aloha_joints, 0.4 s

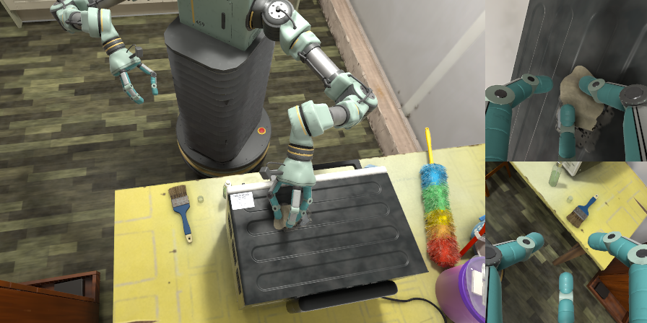R joints 66 44 -54 131 -125 79 -95, 440 -41 264, 29 71 -64, 91 -42 -5, 55, tips 0 -36 147, 31 18 147, -31 18 147. L joints 69 69 -44 101 -159 100 -106, 589 526 334, 70 29 -66, 4 -93 -36, 33, tips 0 25 147, 22 -13 147, -22 -10 146. Torso joints 252. Camera 868 501 1068, -43 -18 -89, -49 87 6
[1.209, 1.200, -0.765, 1.760, -2.783, 1.742, -1.846, 0.24, 0.000, 0.025, 0.147, 0.022, -0.013, 0.147, -0.022, -0.010, 0.146, 1.154, 0.768, -0.942, 2.293, -2.177, 1.370, -1.653, 0.39, 0.000, -0.036, 0.147, 0.031, 0.018, 0.147, -0.031, 0.018, 0.147, 0.252]

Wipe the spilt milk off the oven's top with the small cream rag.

[1.137, 1.300, -0.715, 1.781, -2.684, 1.657, -1.839, 0.26, 0.000, 0.025, 0.147, 0.022, -0.013, 0.147, -0.028, -0.009, 0.148, 1.156, 0.766, -0.943, 2.293, -2.178, 1.371, -1.652, 0.39, 0.000, -0.036, 0.147, 0.031, 0.018, 0.147, -0.031, 0.018, 0.147, 0.252]
